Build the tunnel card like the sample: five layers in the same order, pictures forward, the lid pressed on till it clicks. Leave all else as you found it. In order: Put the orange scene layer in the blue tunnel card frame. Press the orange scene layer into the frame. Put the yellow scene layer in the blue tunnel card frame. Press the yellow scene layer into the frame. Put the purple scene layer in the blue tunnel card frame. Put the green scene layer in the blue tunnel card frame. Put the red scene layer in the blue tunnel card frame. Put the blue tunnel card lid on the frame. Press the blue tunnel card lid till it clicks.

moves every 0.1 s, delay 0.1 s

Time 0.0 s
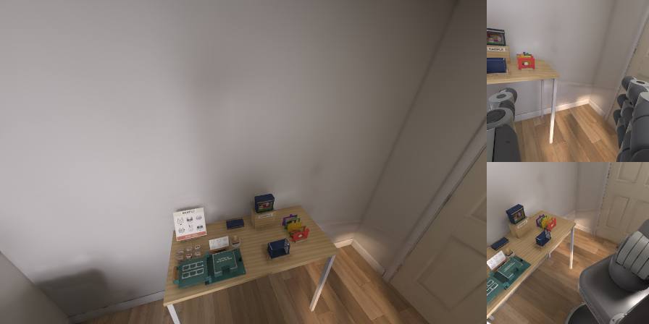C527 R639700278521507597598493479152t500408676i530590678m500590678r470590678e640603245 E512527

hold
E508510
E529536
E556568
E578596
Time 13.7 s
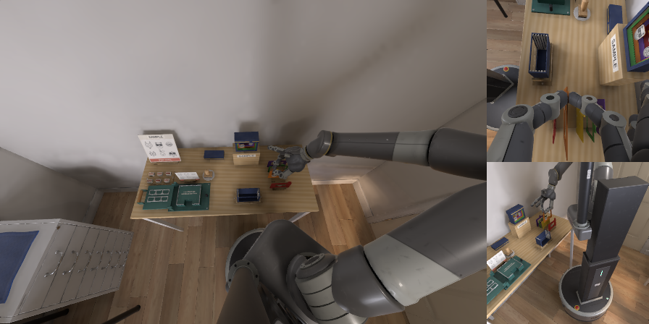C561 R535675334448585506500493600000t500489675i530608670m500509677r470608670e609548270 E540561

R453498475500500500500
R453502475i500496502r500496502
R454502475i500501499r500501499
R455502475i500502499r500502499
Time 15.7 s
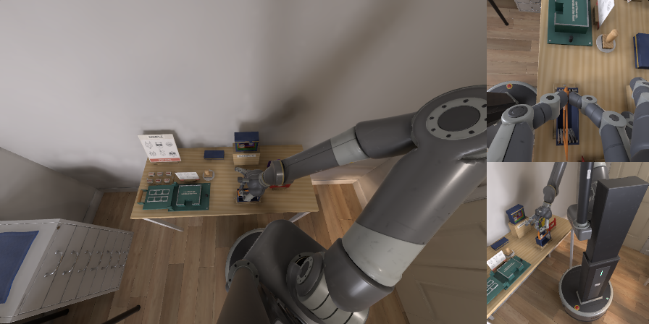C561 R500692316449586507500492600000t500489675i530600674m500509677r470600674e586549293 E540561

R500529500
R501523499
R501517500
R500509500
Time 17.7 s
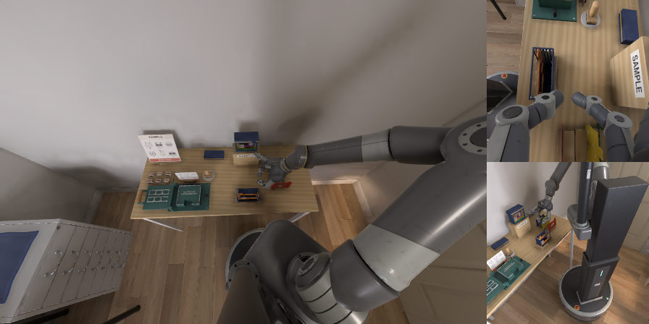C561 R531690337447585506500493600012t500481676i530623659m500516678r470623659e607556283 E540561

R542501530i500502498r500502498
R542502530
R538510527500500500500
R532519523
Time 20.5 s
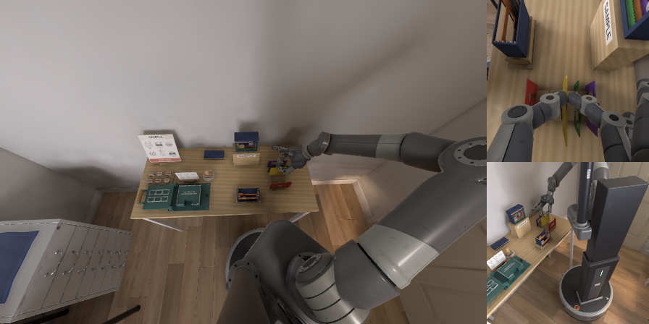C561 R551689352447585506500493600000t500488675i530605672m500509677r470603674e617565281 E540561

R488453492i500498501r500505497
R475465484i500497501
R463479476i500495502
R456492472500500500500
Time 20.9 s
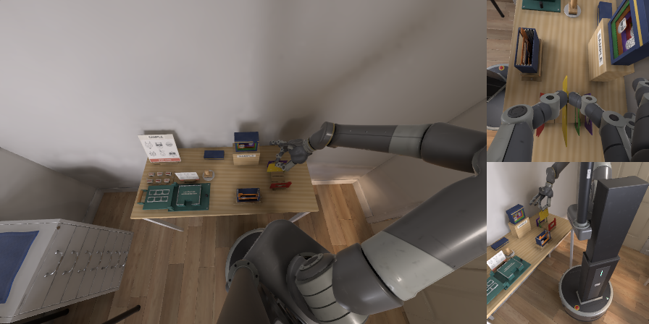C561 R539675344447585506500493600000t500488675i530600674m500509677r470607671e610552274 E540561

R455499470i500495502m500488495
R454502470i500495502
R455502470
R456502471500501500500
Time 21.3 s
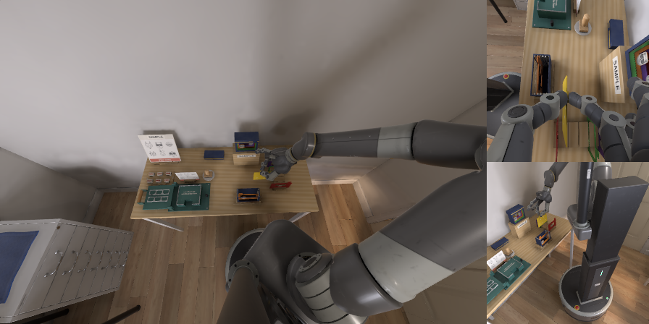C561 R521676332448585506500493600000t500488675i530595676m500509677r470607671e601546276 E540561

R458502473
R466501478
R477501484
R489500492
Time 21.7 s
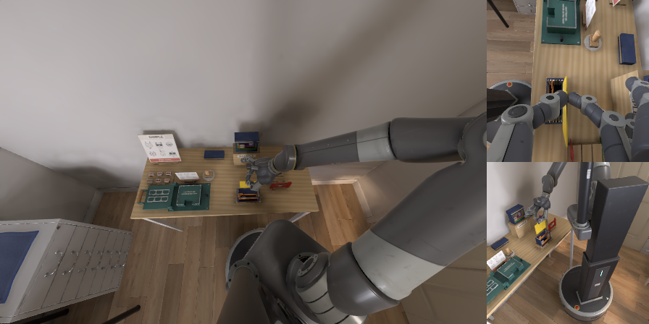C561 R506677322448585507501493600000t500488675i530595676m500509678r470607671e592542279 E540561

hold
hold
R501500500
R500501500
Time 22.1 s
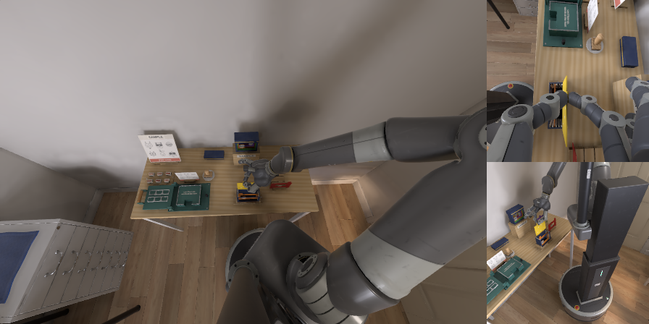C561 R505677322448585507501493600000t500488675i530595676m500509678r470607671e592542279 E540561

R500506499502500501500
R499512500503500501500
R500513500
R500513500501500500500
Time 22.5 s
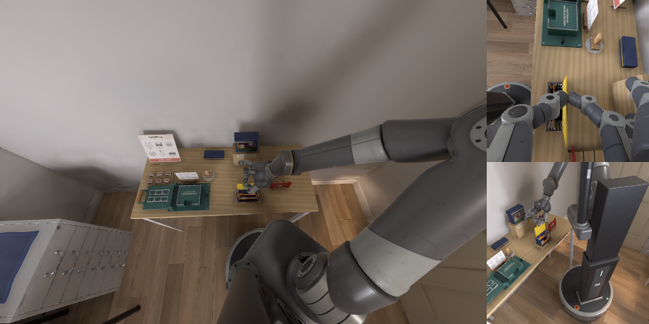C561 R505681322447584509501490600000t500489675i530595676m500509678r470607671e593545282 E540561

R500513500
R500515500
R500522500
R500530499
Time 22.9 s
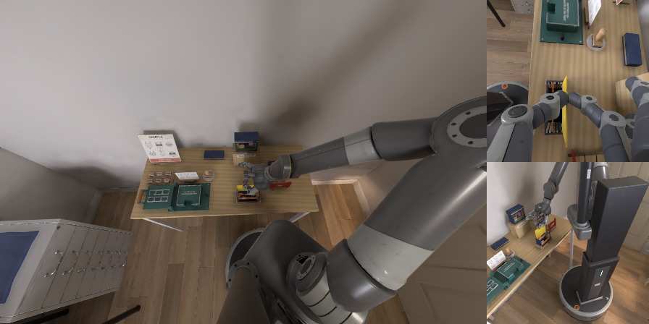C561 R505688322447584509501490599000t500489675i530595676m500509678r470607671e593550289 E540561

R500532500
R500530500
R501524500
R501517500
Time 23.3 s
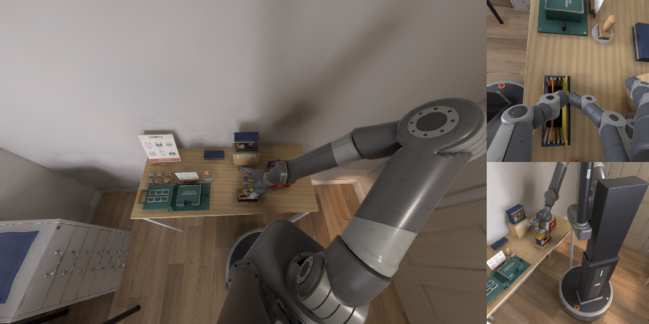C561 R505702322447584509501490599000t500489675i530595676m500509678r470607671e593560298 E540561

R500508500
hold
hold
hold
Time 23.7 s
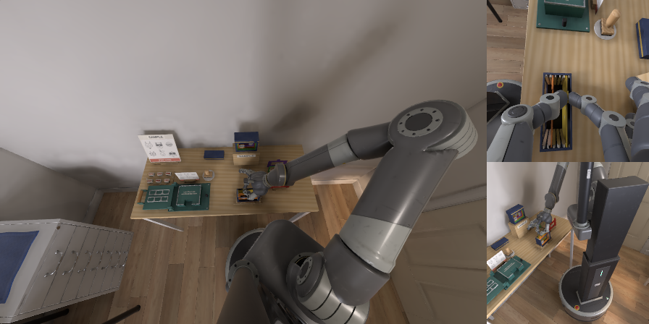C561 R505704322447584509501490599000t500488675i530595676m500509677r470607671e593562300 E540561

Rt500504499m500494498
R500499500t500501500m500499500
R500497500t500499500m500501500
R500494500t500497500m500503500
R500486500t500496499m500503499
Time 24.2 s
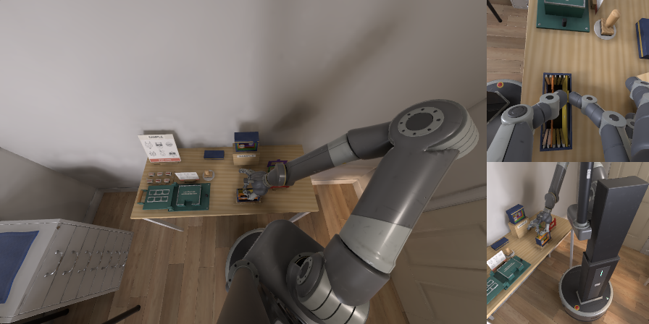C561 R505702322447584509501490599001t500487676i530595676m500511678r470607671e593561299 E540561

R502478501t500495500i500509496m500505500r500505497
R508474506499499499500i500519490r500511492
R516475514i500520488m500503500
R525484524t500498500i500516489m500502500r500506495
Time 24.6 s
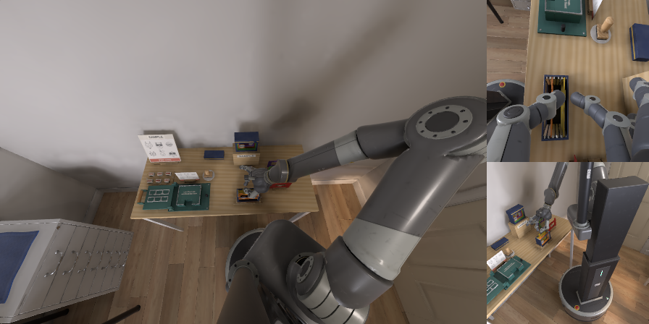C561 R509692325448585508500490600010t500482676i530611668m500515678r470615665e595552291 E540561

R533494531499500500500i500512491r500505495
R537499534i500508493r500507494
R537500535499500500500i500505496r500508494
R536500534i500502498
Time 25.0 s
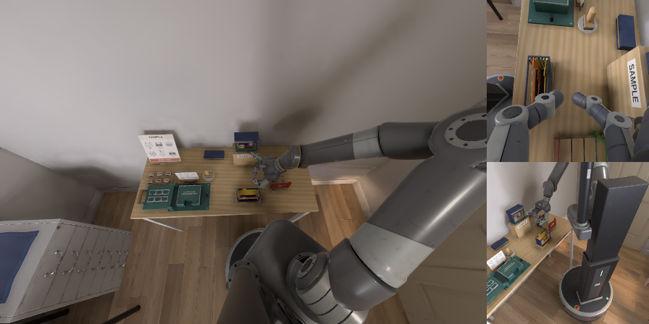C561 R522690337448585507500491600012t500481676i530622659m500516678r470622659e603556287 E540561

R536500533499500499500i500504496
R537500534i500503497e513514501
R536500534500500499500i500503497r500502498
R537501533500500499500r500502498
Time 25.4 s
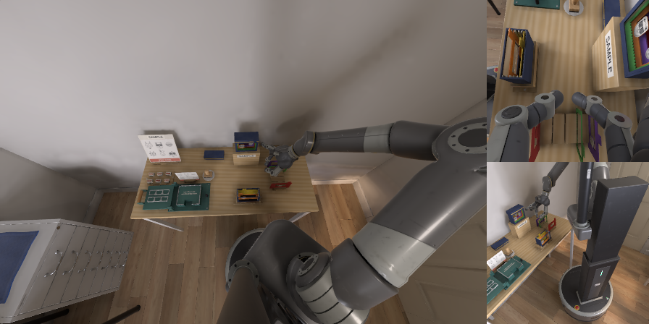C561 R538690352449586506500493600012t500481676i530622659m500517678r470623658e609562287 E540561

R536503533
R530512529499500499500
R524521523
R514524514
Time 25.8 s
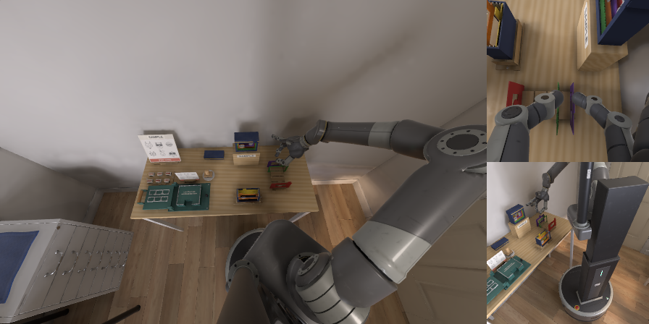C561 R554695367449586505499494600012t500481676i530622659m500517678r470623659e612571292 E540561

R506523505
R501521500
R500517500i500504496
R500510500
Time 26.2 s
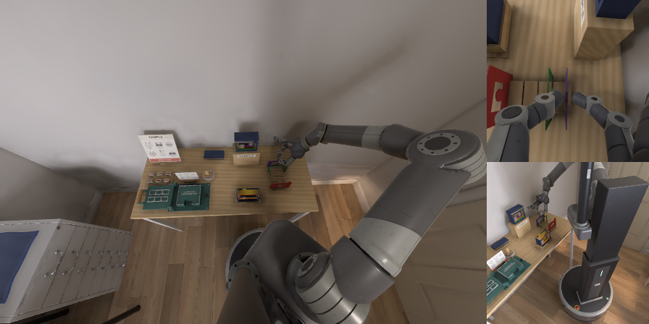C561 R555704368450586505499494600012t500481676i530622659m500517678r470623659e613578295 E540561

Rr500503497
hold
hold
hold
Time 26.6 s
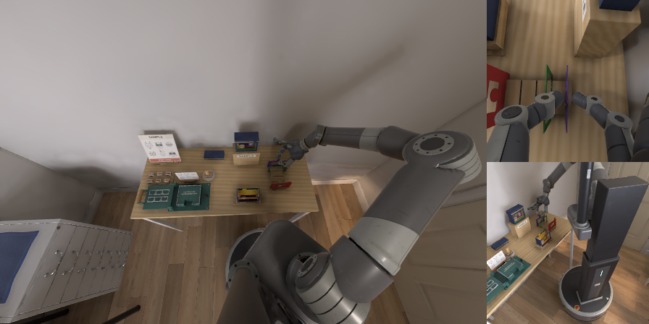C561 R555705368450586505500494600012t500481676i530622659m500517678r470622659e613579296 E540561

hold
Rt500504500i500502498m500495500r500502498
hold
Rt500504500m500495500
Rt500504500i500503497m500495500
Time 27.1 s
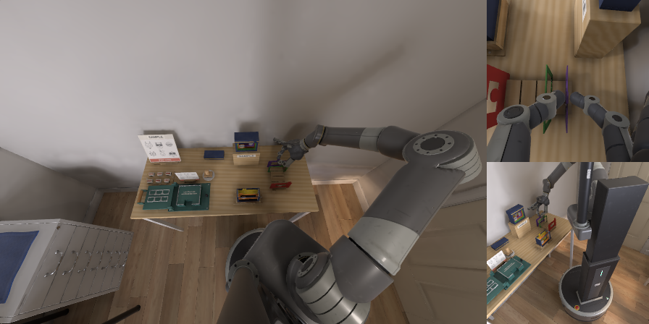C561 R555705368450586505500494600004t500484676i530621660m500512678r470621660e613579296 E540561

Rt500504500m500495500
Rt500504500m500496500
R500494499t500501500m500498499
R500484499t500503498i500502498m500493496r500502499
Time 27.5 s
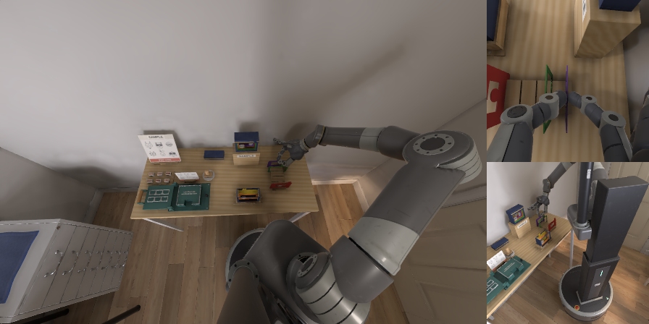C561 R555704368450586505499494600000t500487676i530620661m500510679r470621660e613578295 E540561

R500472500t500506497i500498501m500488494r500497502
R500461500t500508496i500495504m500487494r500493506
R498453498i500494505r500492506
R494450493i500496503r500492506
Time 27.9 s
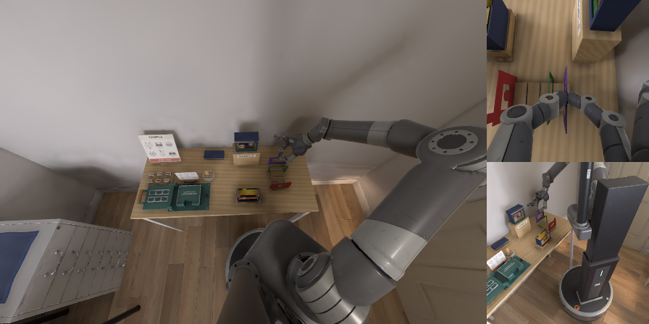C561 R555685367450586506500493600000t500488675i530612667m500508677r470614665e611567289 E540561

R485457484i500497502r500492506e494469477
R474473472i500497502r500492505
R467487464500500501500
R464496460i500497502
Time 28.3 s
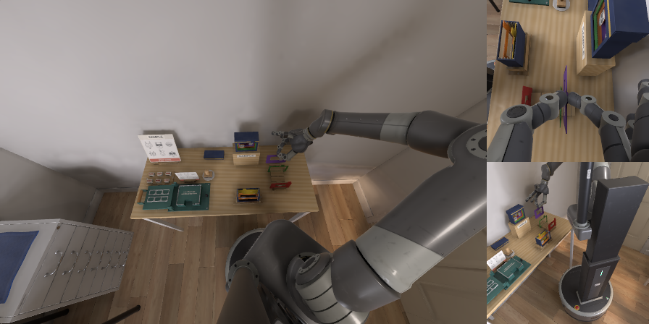C561 R545675357450586506500493600000t500488675i530609669m500508677r470606671e607553280 E540561

R464501459r500495503
R463502459500500500500r500493503
R463502460
R463501460r500496502
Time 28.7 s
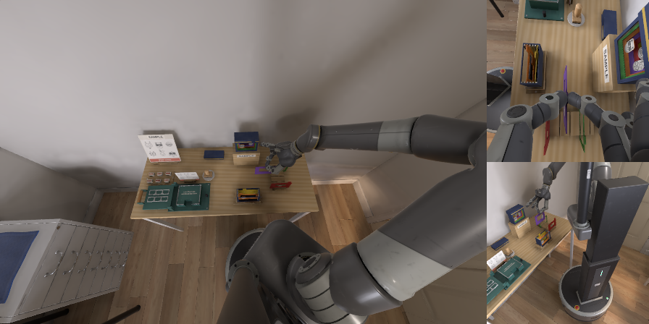C561 R527675337450587507500492600000t500488675i530607671m500508677r470598674e601545276 E540561

R464501460r500496502
R465501460
R470502466
R477501474500500501500
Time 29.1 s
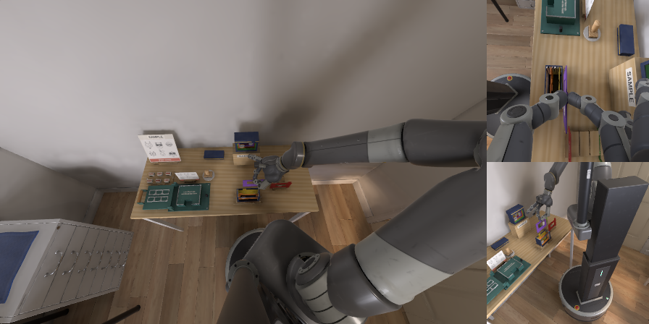C561 R512676321450587507500492600000t500488675i530607671m500508677r470595676e594540275 E540561

R487501484
R495500494
hold
hold
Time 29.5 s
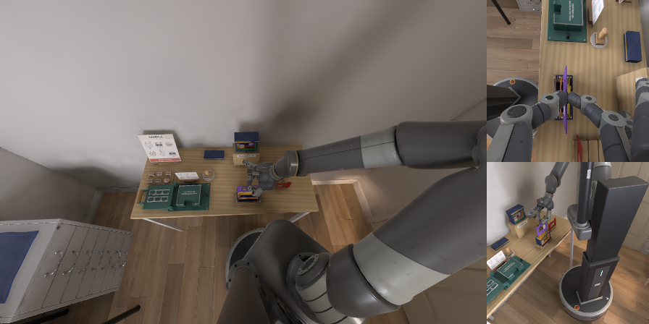C561 R510676318450586507500492600000t500488675i530607671m500508677r470595676e592539274 E540561

R500500500
R500503500
R499509501500501501500
R499513502
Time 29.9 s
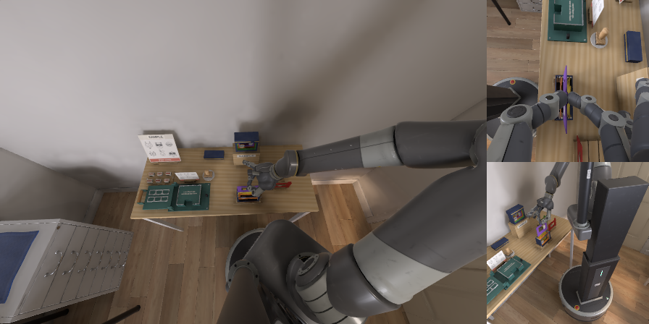C561 R510678318449586507501493600000t500488675i530607671m500508677r470595676e593541277 E540561

R500513501
R500512500
R500513499
R501519500
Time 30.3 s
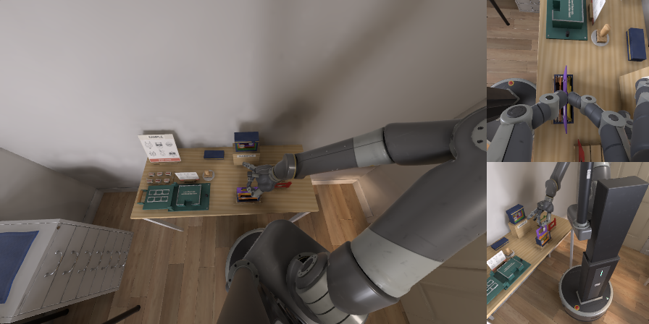C561 R510684318449586507501493600000t500488675i530607671m500508677r470595676e594545282 E540561

R501527500
R500531500
R500531500
R500527500
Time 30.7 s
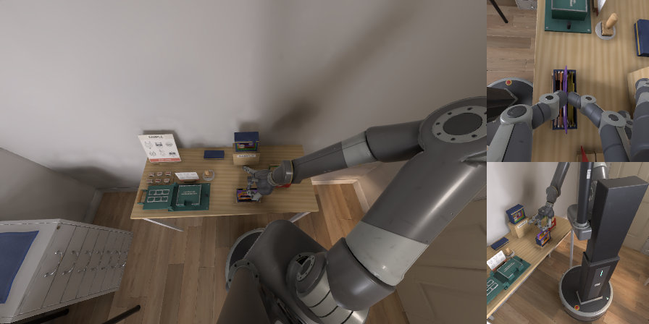C561 R510699318449586507501493600000t500488675i530607671m500508677r470595676e594555293 E540561

R500520499
R500512499
R500505500
hold
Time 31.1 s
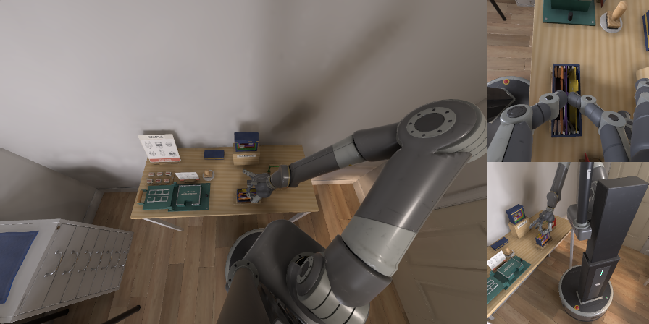C561 R510703318449586507501493600000t500488675i530607671m500508677r470595676e594560297 E540561

hold
Rt500505498m500491497
R500498500t500502499m500497499
R500496500t500499500m500501500
R500494500t500498500m500502500
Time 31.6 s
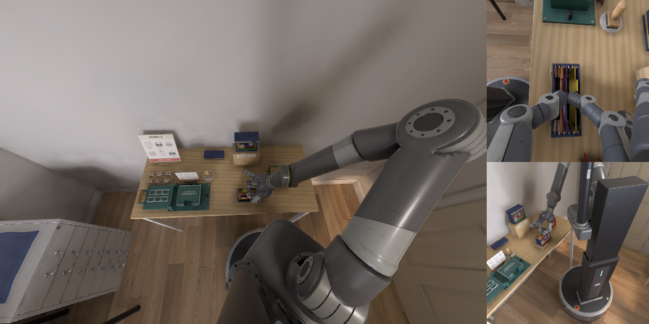C561 R510703318449586507501493600000t500487675i530607671m500509678r470595676e594559297 E540561

R501485500t500497500m500503500
R504476502t500496500m500504500
R513474509t500495500i500508494m500506500r500514492
R524478518500499501500t500497500i500513490r500517491
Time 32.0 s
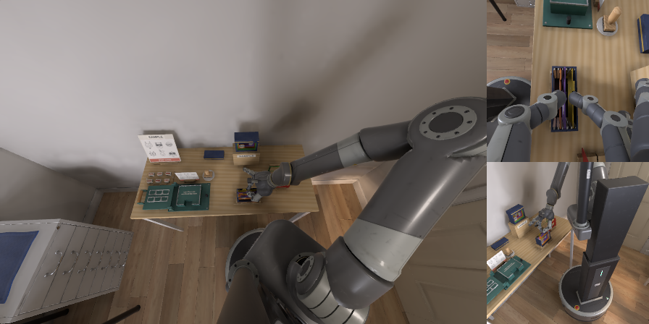C561 R512693320449586507501492600007t500483675i530608670m500513678r470598675e596552289 E540561

R534488527i500514489r500517490
R540496532i500510492r500515489
R542500533499499501500i500506495r500513490
R542501533
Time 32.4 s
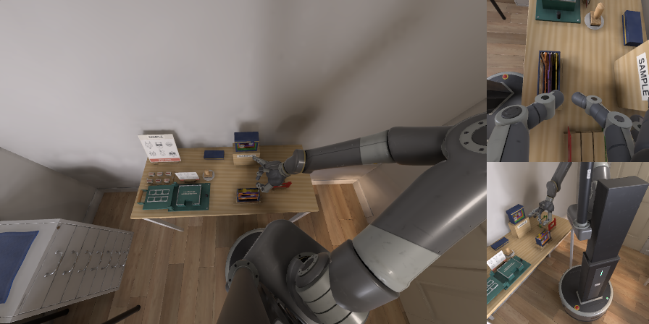C561 R526690331448585507500493600012t500482675i530622659m500516678r470617663e606555282 E540561

R542500534r500505496
R542500533500500501500i500501499
R542501533
R542502533
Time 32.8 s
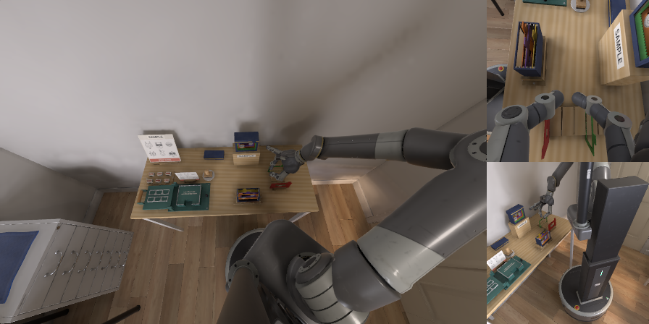C561 R547690348447584505500493600012t500482675i530624657m500516678r470625657e614562281 E540561

R538509530500500500500
R532518525
R520524516500500500500e510527511
R508526507
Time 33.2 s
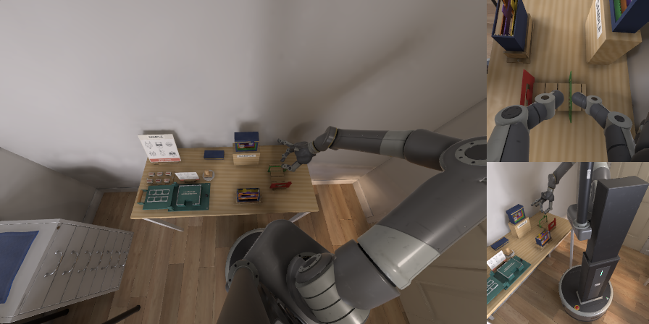C561 R560696358446584505499494600012t500482675i530624657m500516678r470625657e619572285 E540561

R501523501
R500519500
R500511500
hold
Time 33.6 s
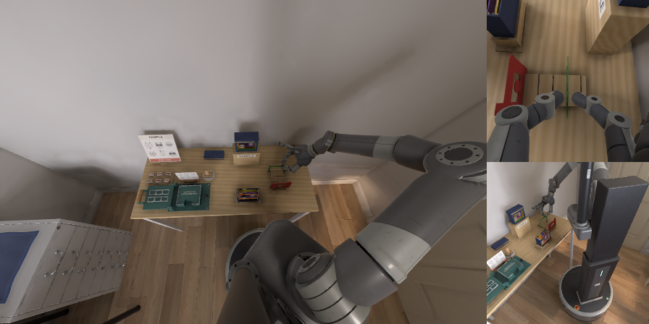C561 R561705359446584505499494600012t500482675i530624657m500516678r470625657e620579288 E540561

hold
hold
hold
Rt500504500m500495500
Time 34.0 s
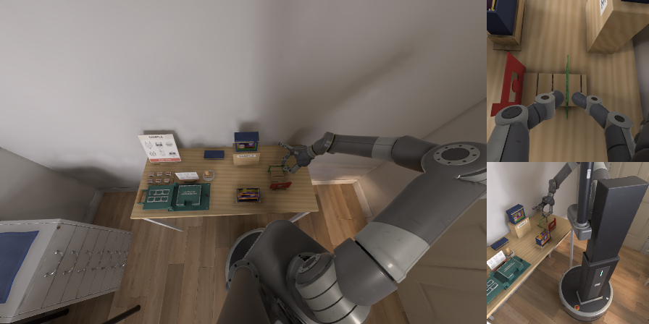C561 R561706359446584505500494600012t500482675i530624657m500516678r470625657e620578288 E540561

hold
Rm500495500
Rt500504500m500495500
Rm500495500
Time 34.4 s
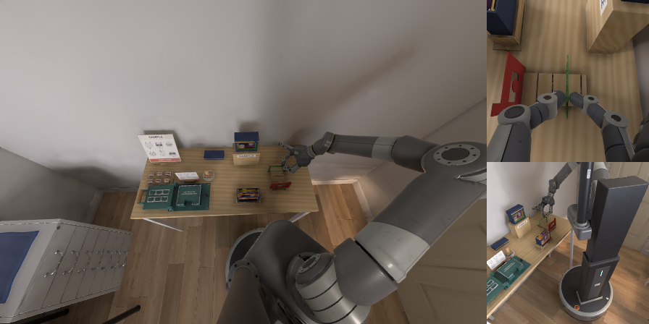C561 R561706359447584505500494600002t500486675i530624657m500511678r470625657e620578288 E540561

Rt500504501m500496500
R500495500t500501500m500498499
R500485500t500503498i500497503m500493496r500498502
R500473500t500506497i500493506m500488494r500494505
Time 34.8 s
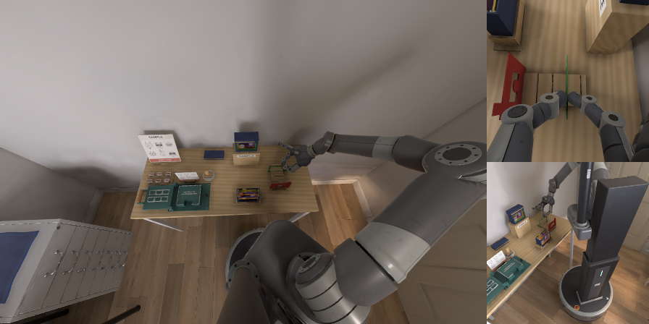C561 R561703359447584505500494600000t500487676i530624658m500509678r470624657e620576287 E540561

R500462499t500507496i500493506m500487494r500491508
R498456498t500507497i500492506r500492506
R495452495t500507497i500492506r500492506
R487457487i500492506r500492506
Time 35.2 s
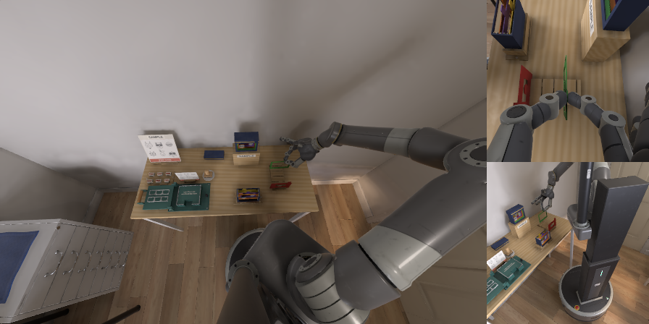C561 R560684358447585506500493600000t500488675i530614665m500508677r470614666e616563280 E540561

R476469476500500501500i500492505r500492505
R467483468i500492505r500493505
R463495464
R462501463i500494504r500496502
